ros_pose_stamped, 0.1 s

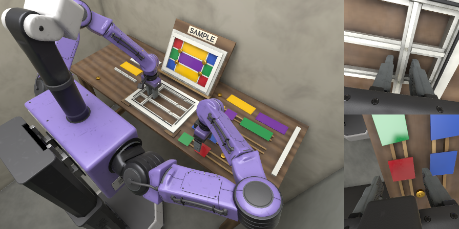R 369 -260 72, -1 0 -100, 100 3 -1, 72. L 463 131 19, 0 0 -100, -2 100 0, 30. Base. Camera -51 -449 819, 47 40 -79, 65 -76 0
right_pose: {position: {x: 0.3692, y: -0.2604, z: 0.0716}, orientation: {x: -0.696, y: -0.718, z: 0.002, w: 0.001}}
right_gripper: {position: 0.0720}
left_pose: {position: {x: 0.4628, y: 0.1315, z: 0.0193}, orientation: {x: 0.012, y: -1.000, z: -0.002, w: 0.000}}
left_gripper: {position: 0.0302}
base: {forward: 0.0000, left: 0.0000, turn_left: 0.000}

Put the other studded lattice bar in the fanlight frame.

right_pose: {position: {x: 0.3689, y: -0.2602, z: 0.0718}, orientation: {x: -0.696, y: -0.718, z: 0.002, w: 0.001}}
left_pose: {position: {x: 0.4623, y: 0.1331, z: 0.0408}, orientation: {x: 0.008, y: -1.000, z: -0.002, w: 0.000}}
